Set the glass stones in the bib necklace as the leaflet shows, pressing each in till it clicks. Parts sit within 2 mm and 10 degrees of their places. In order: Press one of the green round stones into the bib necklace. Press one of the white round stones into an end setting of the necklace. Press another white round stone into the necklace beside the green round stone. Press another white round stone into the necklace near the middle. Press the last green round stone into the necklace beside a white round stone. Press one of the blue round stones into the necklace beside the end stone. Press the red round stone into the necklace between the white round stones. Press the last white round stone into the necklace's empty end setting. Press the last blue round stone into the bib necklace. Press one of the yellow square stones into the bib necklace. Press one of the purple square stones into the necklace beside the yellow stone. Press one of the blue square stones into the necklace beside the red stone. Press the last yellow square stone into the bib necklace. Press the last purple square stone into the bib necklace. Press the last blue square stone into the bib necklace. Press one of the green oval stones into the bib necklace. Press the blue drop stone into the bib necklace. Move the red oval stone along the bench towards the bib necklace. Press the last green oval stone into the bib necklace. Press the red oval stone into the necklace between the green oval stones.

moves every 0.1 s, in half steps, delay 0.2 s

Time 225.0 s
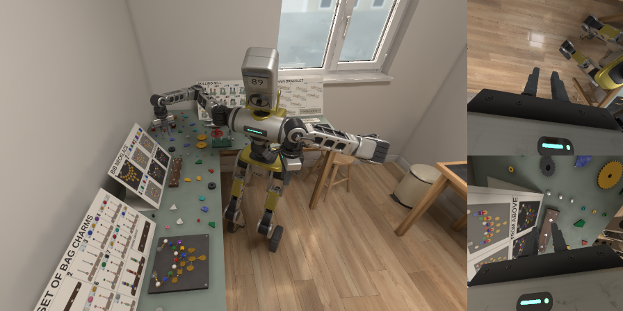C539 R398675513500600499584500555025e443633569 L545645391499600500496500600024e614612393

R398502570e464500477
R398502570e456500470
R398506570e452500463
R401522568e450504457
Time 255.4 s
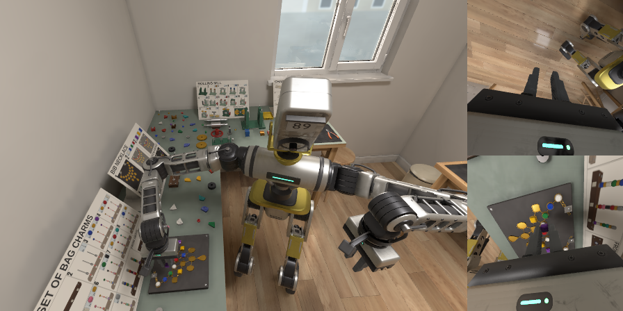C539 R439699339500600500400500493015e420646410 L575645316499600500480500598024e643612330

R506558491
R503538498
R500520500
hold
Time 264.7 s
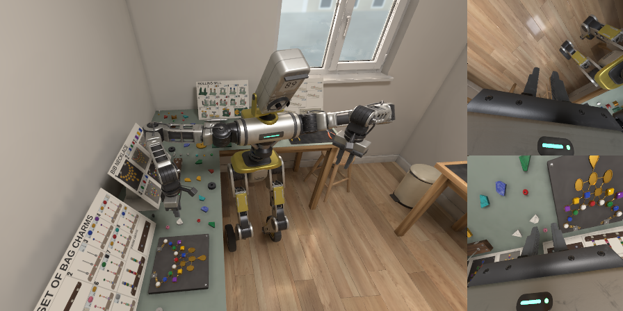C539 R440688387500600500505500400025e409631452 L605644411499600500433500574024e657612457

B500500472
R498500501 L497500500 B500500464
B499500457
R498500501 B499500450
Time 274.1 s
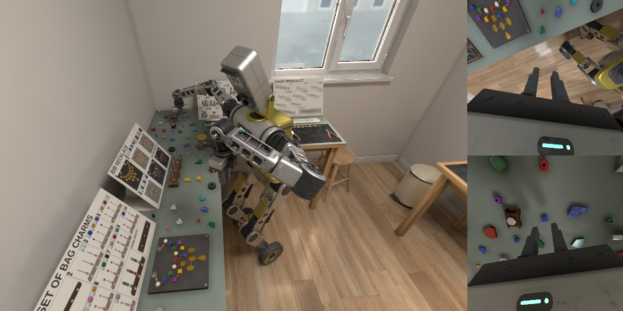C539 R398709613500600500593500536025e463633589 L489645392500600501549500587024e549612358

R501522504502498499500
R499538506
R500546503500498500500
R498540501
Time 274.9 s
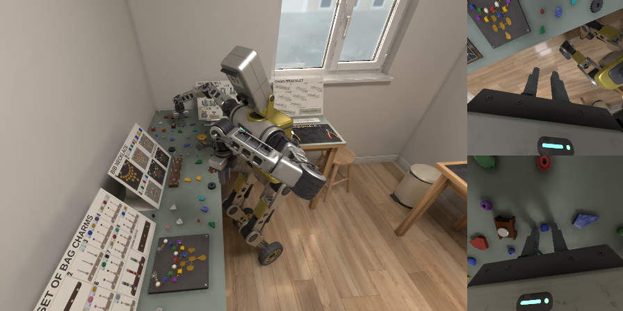C539 R398720614500600500593500537025e459636588 L489645392500600501549500587024e549612358

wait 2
R499500498
R499502496
hold
R500500500500502500500
hold
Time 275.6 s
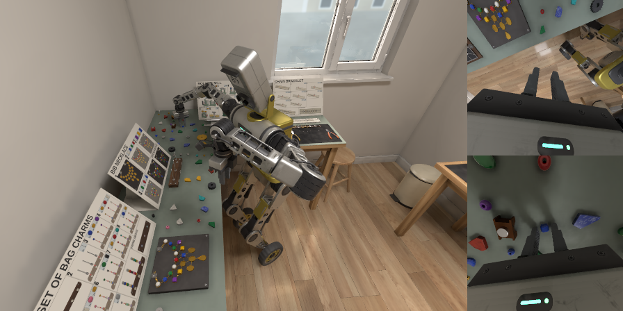C539 R398720614500600500593500537025e458637587 L489645392500600501549500587024e549612358

R500500500
R499500498500500500475
hold
R500500500
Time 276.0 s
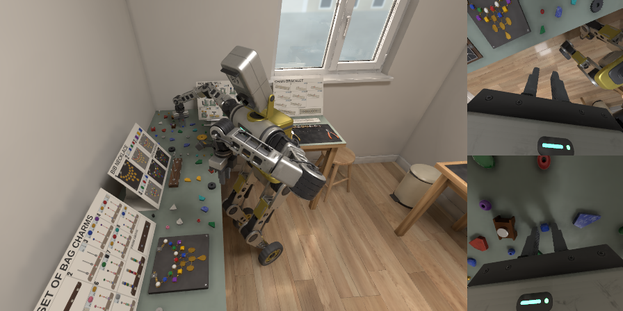C539 R398720614500600500593500537025e458637587 L489645392500600501549500587024e549612358

hold
R500496500
R500474500500498500500
R502446499
R503414490500494500500
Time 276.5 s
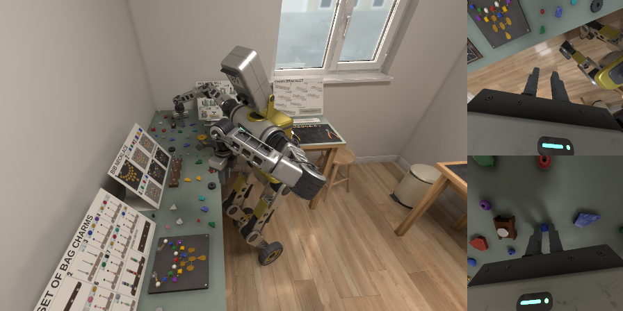C539 R398720614500600500593500537015e459636587 L489645392500600501549500587024e549612358

R507398473500492500500
R516412440499490498500e554468518
R524440407499490498500e553472516
R529464386499490498500e545476512
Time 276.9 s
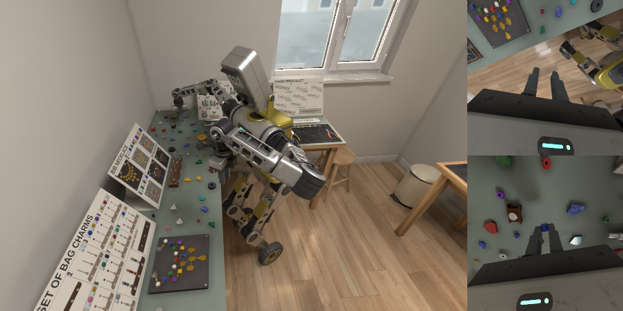C539 R398704611500600500592500540015e465631590 L489645392500600501549500587024e549612358

R533476381499490498500e535480507
R533482378497490500500e525484504
R532484376497490500500e514492502
R532484376499492498500e503496500
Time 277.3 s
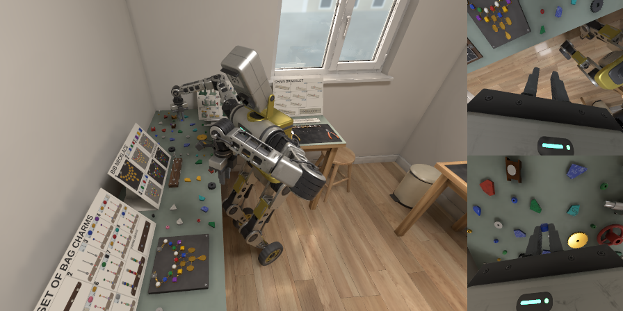C539 R404694590500600501588500547015e475625593 L489645392500600501549500587024e549612358

R533484378499492498500e492504499
R530484383499490498500
R528486394499490498500
R522490418
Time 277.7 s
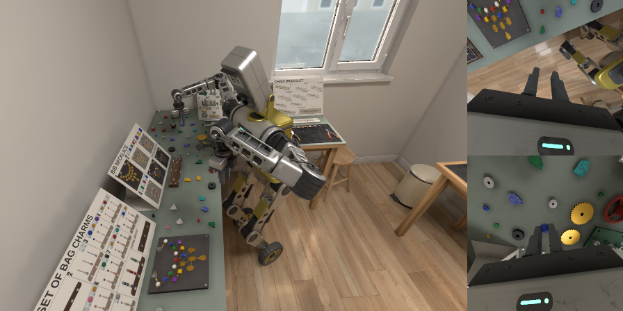C539 R411690564500600501585500553015e476624593 L489644392500600501549500587024e549612358

R515492442497496500500
R508496470
hold
hold
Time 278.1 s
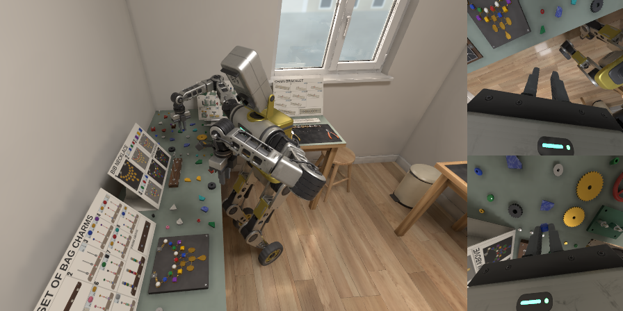C539 R416687546500600500582500557015e471626592 L489645392500600501549500587024e549612358

hold
B500500502
B500500508
B500500516
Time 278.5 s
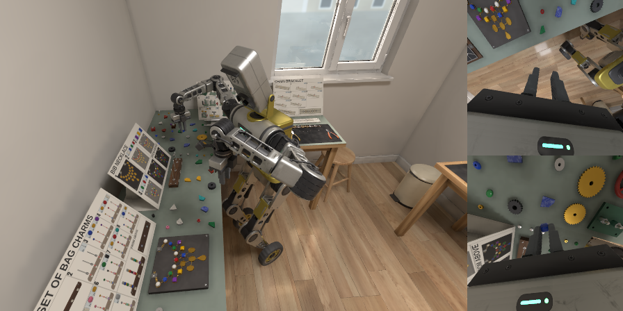C539 R416687545500600500582500557015e471626592 L489645392500600501549500587024e549612358

B500500526
R500500497 L502500499 B500500535
B500500543
R499500498 B500500550
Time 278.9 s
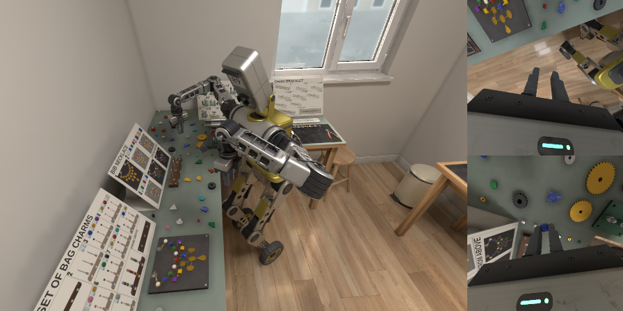C539 R413687538500600500579500562015e466626589 L495644389500600501544500590024e555612358

B500500557
R499500498 B500500563
B500500569
L502500499 B500500574
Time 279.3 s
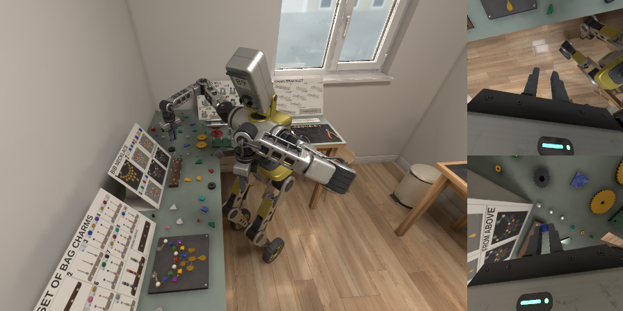C539 R405687519500600500568500573015e451627578 L509644384500600501530500595024e572612363

B500500578
B500500581
B500500583
B500500584
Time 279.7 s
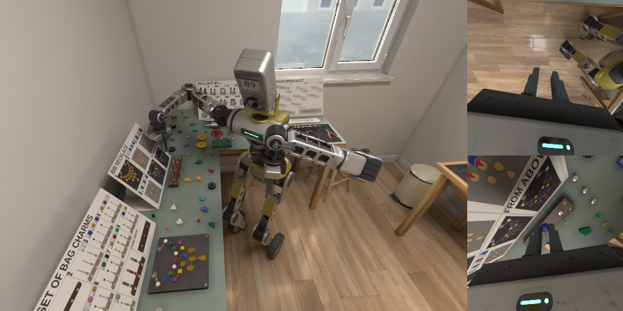C539 R400687489500600500550500586015e432627558 L532644381499600500508500600024e597612373

B500500584
B500500583
B500500582
B500500579
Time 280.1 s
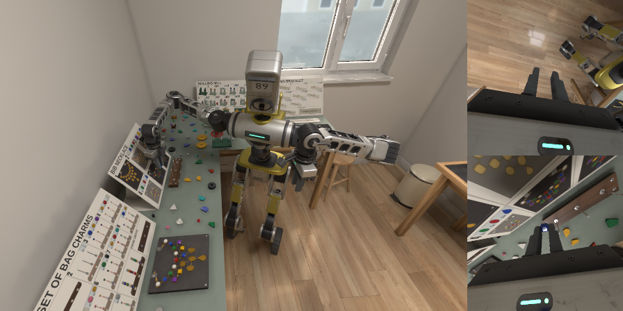C539 R403687455500600500528500596015e416627530 L557645383499600500483500599024e622612392

B500500575
B500500570
B500500566
B500500560
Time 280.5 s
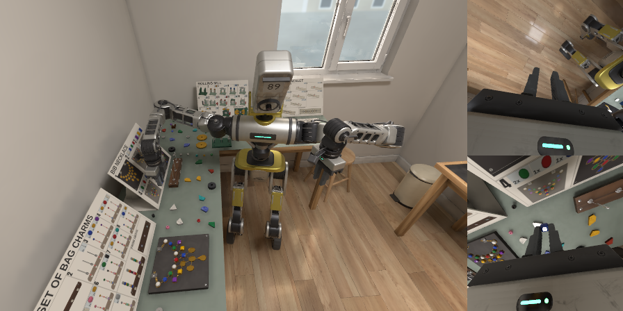C539 R412687426500600500505500600015e408627501 L578645391499600500461500592024e640612415

B500500553
B500500545
L497500500 B500500537
R498500501 B500500528
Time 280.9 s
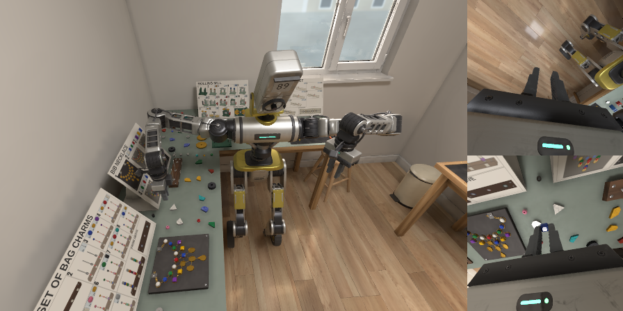C539 R423687406500600500488500599015e407627478 L593645400499600500446500584024e651612435

B500500520
B500500511
R500500503 B504500501
B515500486
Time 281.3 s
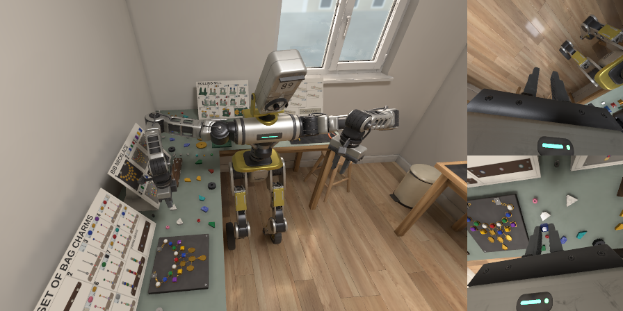C539 R429687398500600500480500598015e408627467 L599645404499600500440500580024e654612445

B531499472
R499502496 L498502494 B542499463
B544499463
L499500498 B534499471
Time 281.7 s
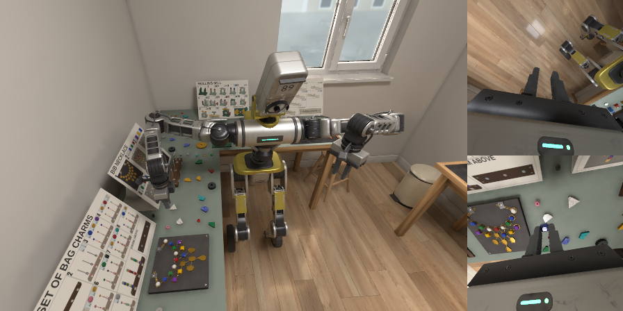C539 R426687395500600500485500599015e408626465 L596644393499600500444500583024e654612435

B518499485
L502498506
L502498506
hold
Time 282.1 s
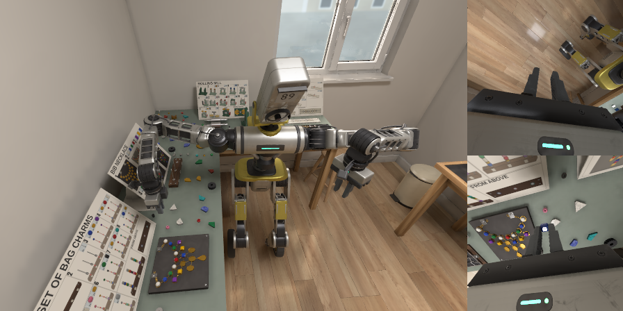C539 R421688390501600500492500600015e409626462 L590645376499600500450499586024e650612411

hold
hold
hold
R510504483
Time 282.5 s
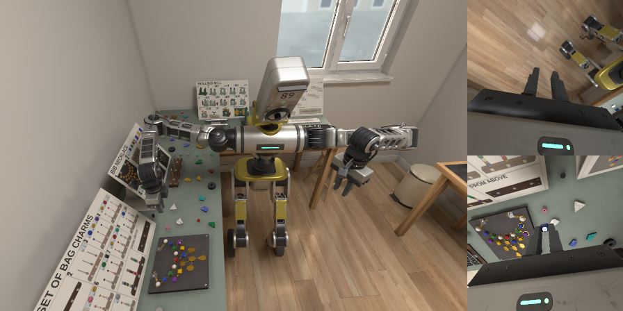C539 R422687391500600500492500600015e408626462 L591644377499600500450500586024e651612412

R522510462
R536516440
R545520426
R552522418
R553522416
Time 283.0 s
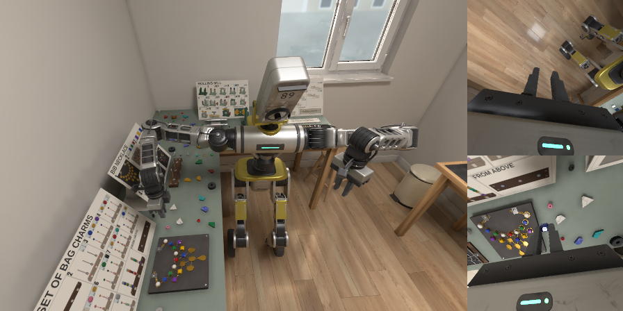C539 R426689384500600500492500600015e407631454 L591644377499600500450500586024e651612412

R551522417
R551522417498502501500
R551526420
R547536425
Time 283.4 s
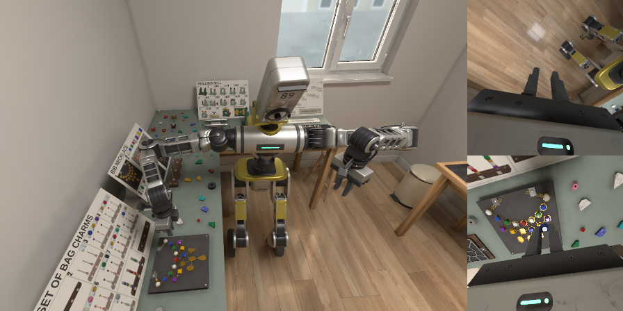C539 R437694367501600500492500600015e408643432 L591644377499600500450500586024e651612412

R534554444
R520566466
R508562484e509514489
R504546495
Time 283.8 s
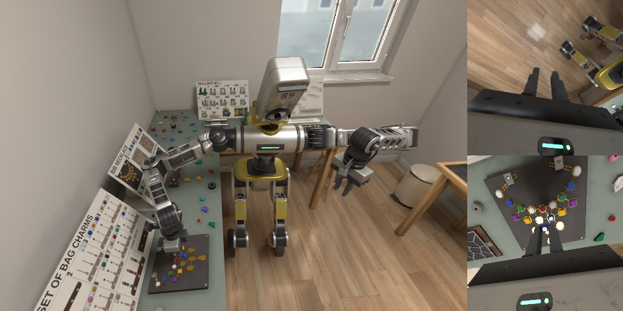C539 R446702351500600500493500600015e415653416 L591645377499600500450500586024e651612412

R500522500
hold
R498500501
hold
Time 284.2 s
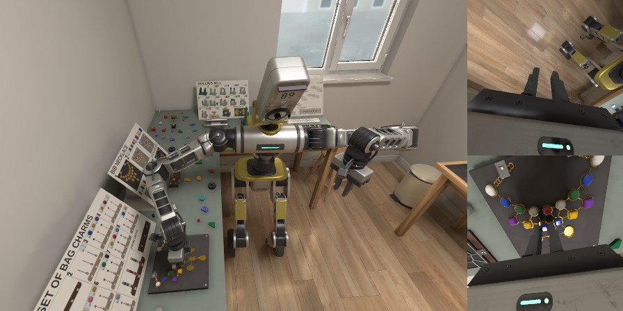C539 R448712349500600500493500600015e417655414 L591644377499600500450500586024e651612412

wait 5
R500502497500498500500
R503504493
R504506495
R500508497
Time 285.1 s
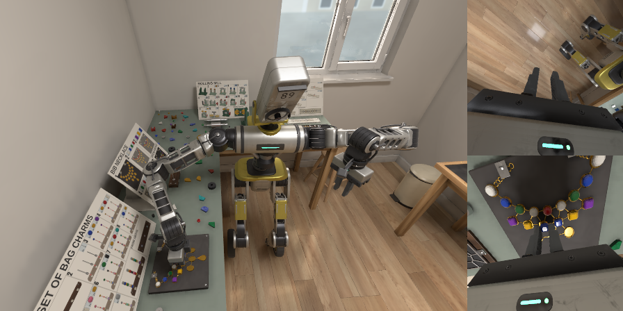C539 R448712349500600500492500600015e417655415 L591644377499600500450500586024e651612412

R500510500
R500510500
R500512500
R500516500
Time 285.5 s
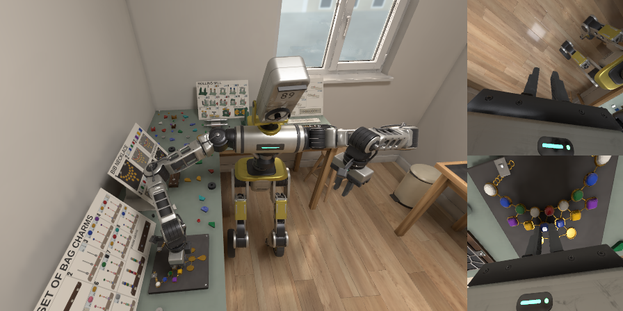C539 R448714348500600500492500600015e417656414 L591644377499600500450500586024e651612412

R498520501
R500526503
R500528503503498500500
R498524501
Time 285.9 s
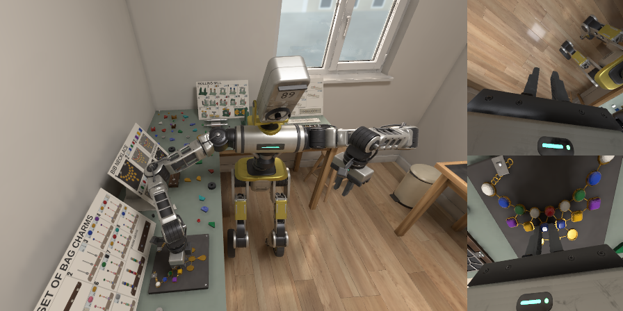C539 R448715348500600499492501600015e417656414 L591644377499600500450500586024e651612412

R498514501
R498504501
R498500501
hold
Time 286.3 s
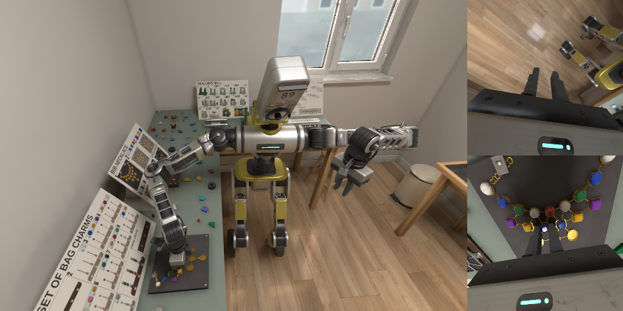C539 R448716348500600500491500600015e418657414 L591645377499600500450500586024e651612412

hold
R498500501500500500510
R498500501500500500506
hold
hold
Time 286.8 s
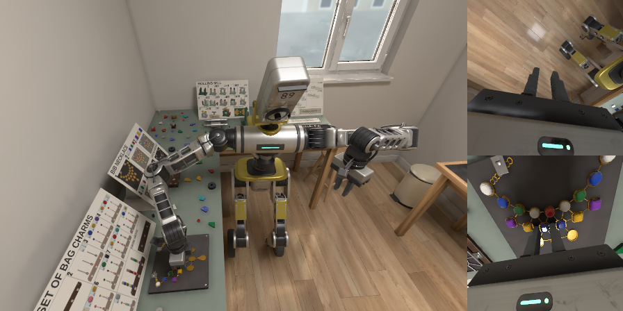C539 R448715348500600500491500600025e417657414 L591644377499600500450500586024e651612412

R502488499500502500500
R502464499500506500500
R494436509500518500500
R484414526500534500500
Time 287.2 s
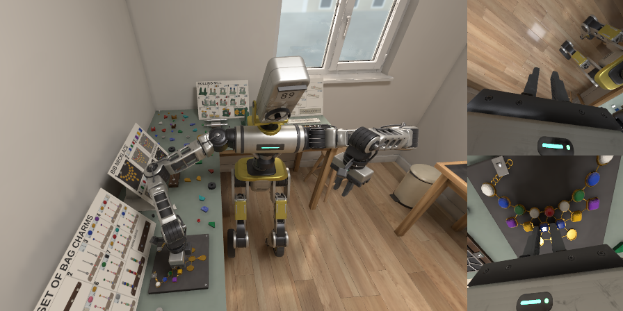C539 R448714348500600500492500600021e417656414 L591644377499600500450500586024e651612412

R469420549500546500500
R453446575502550499500
R441470593502550499500
R438480599500550500500
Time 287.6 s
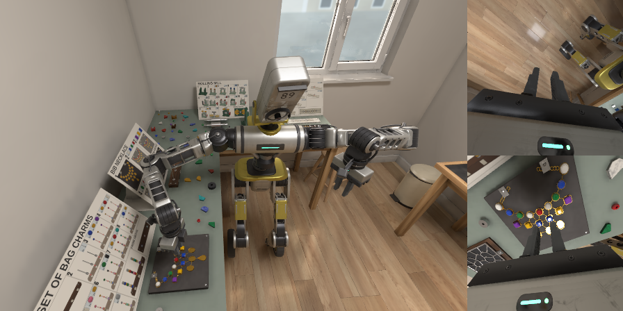C539 R443698356500600499518501598021e413651419 L591645377499600500450500586024e651612412

R439484600500550500500
R440484599503550500500
R438484599503550500500
R438486599500548500500e519432609
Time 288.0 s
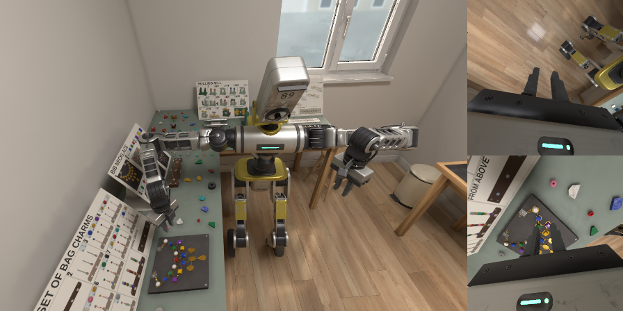C539 R430694377500600499553501585021e407638442 L591644377499600500450499586024e651612412

R438484599500548500500e529440610
R438484599500550500500e539444603
R441484596502548499500e543452592
R445486591502546499500e544464579
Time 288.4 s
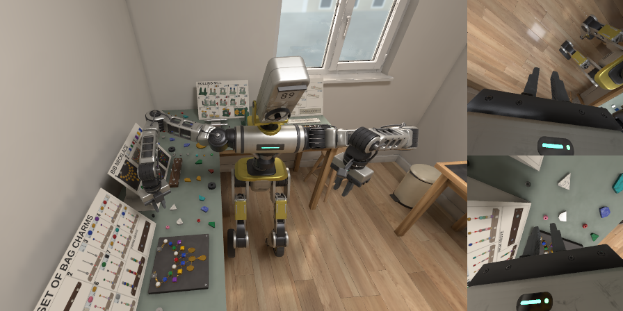C539 R417690398500600500580500561021e410623465 L591645377499600500450500586024e651612412

R453488575500538500500e539476561
R463492556501528502500
R477494533501516502500
R489498515500508500500
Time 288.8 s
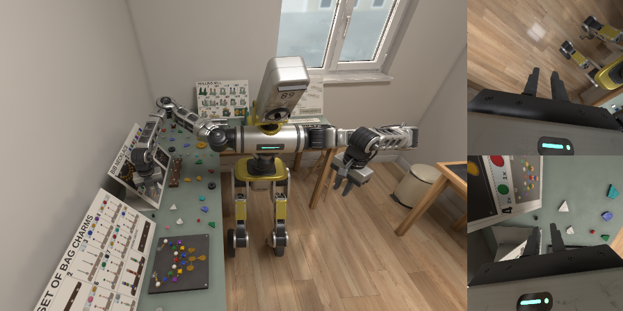C539 R406688415500600500594500533021e419615483 L591644377499600500450500586024e651612412

hold
hold
hold
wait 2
B499500494
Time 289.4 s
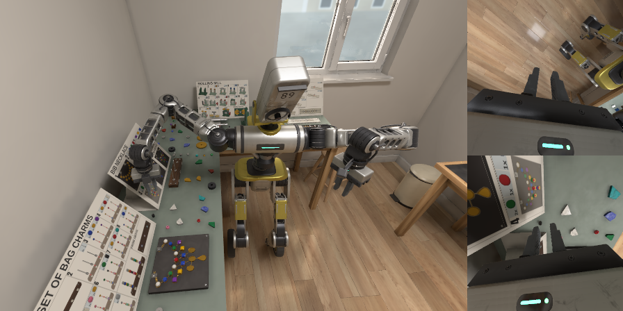C539 R404687418500600500596500528021e421613486 L591645377499600500450500586024e651612412

B497500483
R500500500 B495500469
R500500503 B493500458
L497500500 B492500447
B491501438
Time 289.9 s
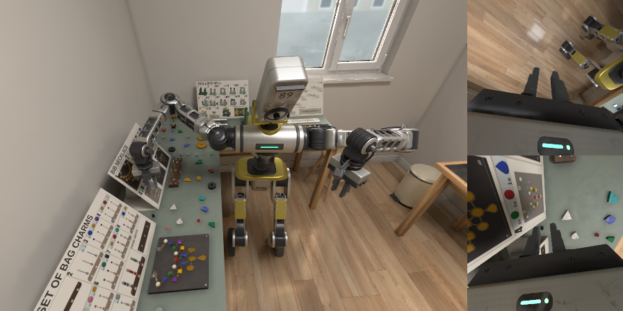C539 R402687425500600500597500524021e423613492 L587645376499600500454500589024e648612407

R498500501 B490501431
B489501426
B488501422
R501500502 B488501421
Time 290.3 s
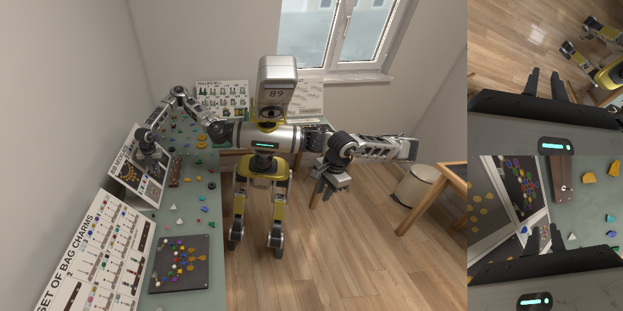C539 R398687453500600500600500506021e430613516 L571645372499600500470499595024e637612392

R501500502 L500500500 B488501422
B489500426
B490500431
B491501438
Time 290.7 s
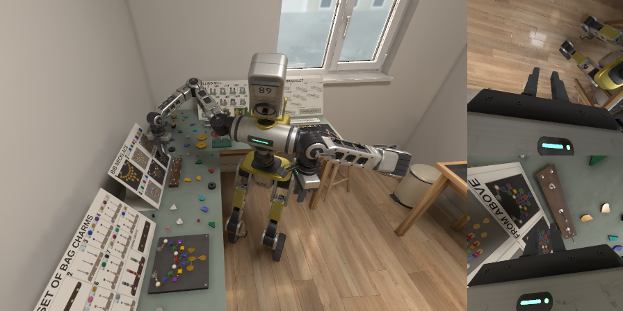C539 R401687491500600500599500483021e446613544 L550645371500600500493500600024e619612376

B492501447
R500498497 B493500458
L502500499 B495500469
R499502498502500499500 B497500481
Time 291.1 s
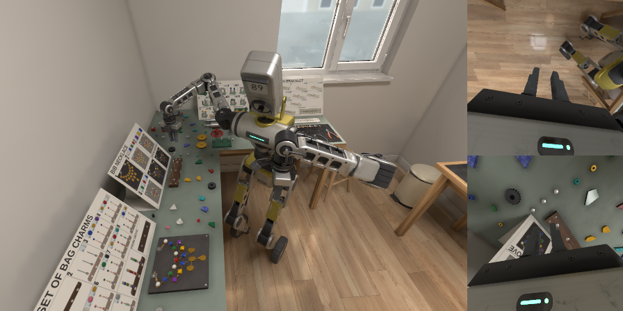C539 R409687519500600500594500465021e463613563 L533645374500600500511500599024e602612366

R500500497
L502500499
R499500498
hold
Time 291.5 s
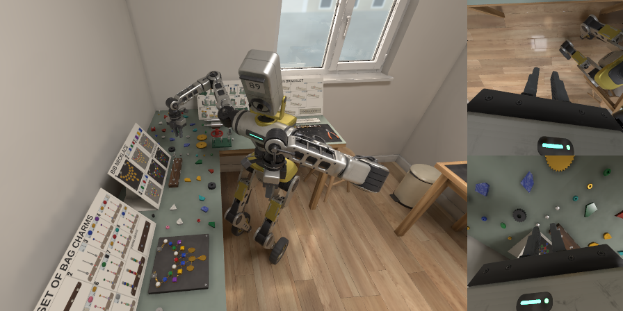C539 R413687529500600500591500459021e470613569 L528645376500600500518500598024e596612364

hold
R480506507500500500505
R458512513
R432520522
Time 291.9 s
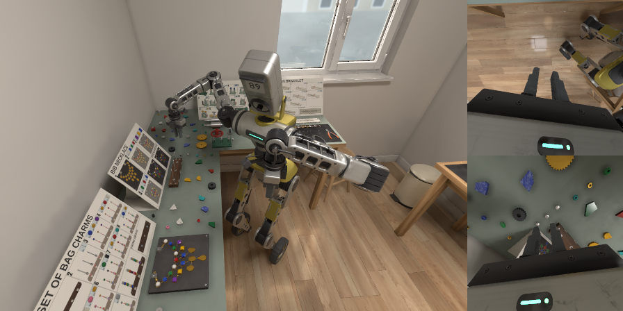C539 R412687528500600500591500459022e469613568 L528644376500600500517500598024e596612364

R414524527
R404526531500498500500
R404526531e434540476
R403530530e436544472
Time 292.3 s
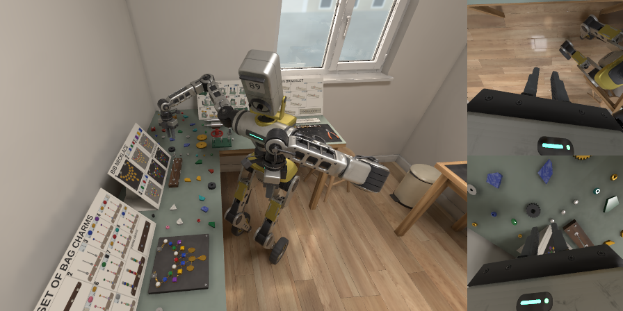C539 R397691533501600500591500459026e460616566 L528644376499600500517500598024e596612364

R408534529e437542467
R426548523e444540466
R446558517
R470556509
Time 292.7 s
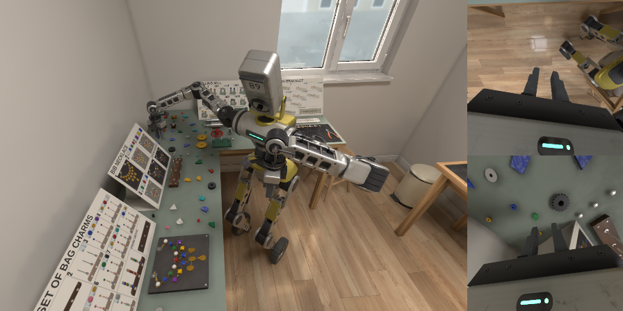C539 R377698539501600500592499460026e446625560 L528644376499600501517500598024e596612364

R490544503
R500524500
hold
R500500500
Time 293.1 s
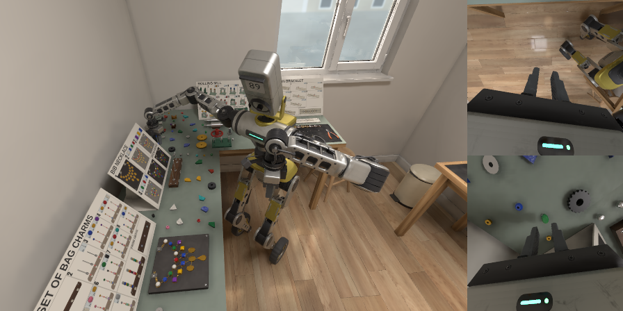C539 R372709541501600500592499460026e439631555 L528644376499600501517500598024e596612364

hold
R500500500498498501505
R500500500498486501500
R502500499500474500500
R502500499500456500500
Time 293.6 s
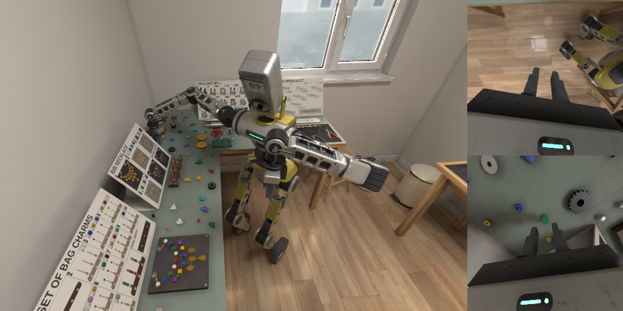C539 R372709541500600500592500461031e439631555 L528644376500600501517500598024e596612364

R503500500500442500500
R501500502500434500500
R500500500500434500500
R502500499500438500500
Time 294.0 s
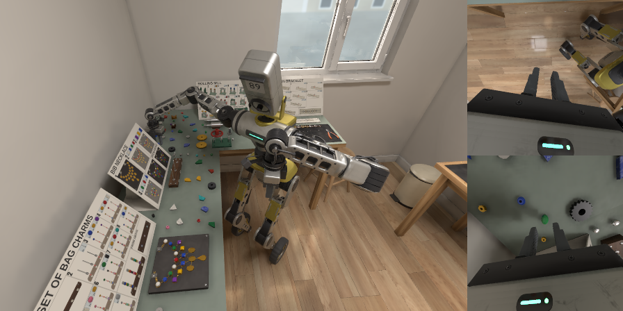C539 R372709541500600500599500489031e439630555 L528644376500600501517500598024e596612364

R502500499500444500500
R500500500498456501500
R500500500498468501500
R500500500500484500500
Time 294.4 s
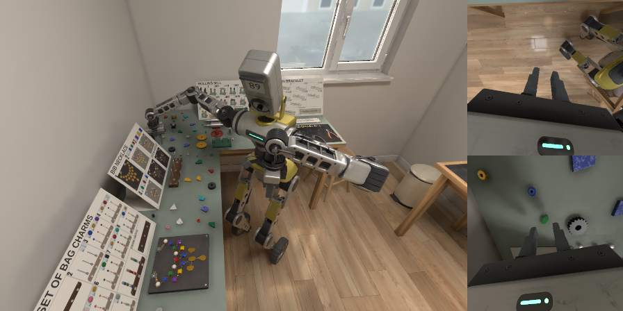C539 R373709541500600500594500534031e439630555 L528644376500600501517500598024e596612364

hold
R500500500
R500500500500500500500
R500500500500498500503
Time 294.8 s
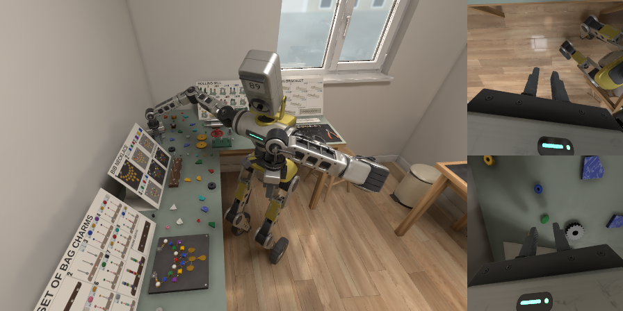C539 R373709541500600499588500547031e439630555 L528644376500600501517500598024e596612364

R503500500500488500500
R503500500500474500500
R503500500501456502500e506502505
R501500502501442502500
R504500502500434500500
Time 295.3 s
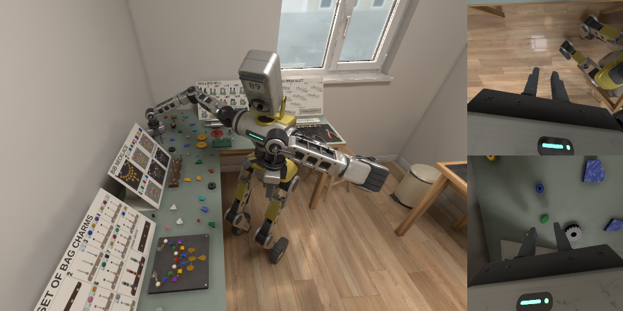C539 R373709541500600499583500556034e439630555 L528644376500600501517500598024e596612364

R504500502500436500500
R501500502500450500500
R500500500500466500500
R500500500500484500500
